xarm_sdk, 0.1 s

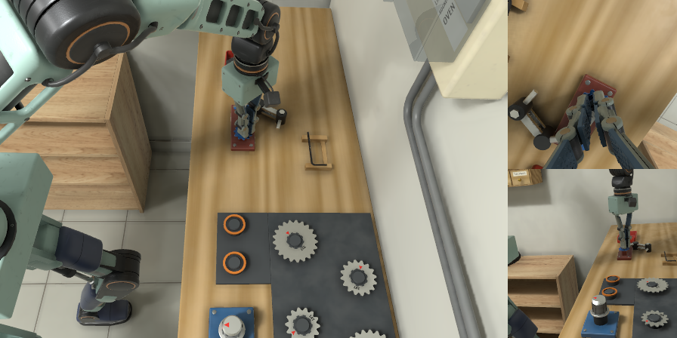R 475 305 67, 0 0 -100, -73 -68 0, 6. Base. Camera 440 -264 769, 6 55 -84, 100 -2 6
arm.set_servo_cartesian([475.1, 304.7, 67.4, 180.0, 0.1, -46.9])
arm.set_gripper_position(40)
base.move(0.0, 0.0, 0.0)

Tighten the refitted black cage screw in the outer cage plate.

arm.set_servo_cartesian([472.2, 303.3, 67.4, 180.0, 0.1, -67.4])
arm.set_gripper_position(0)
base.move(-0.1, -0.1, 0.0)
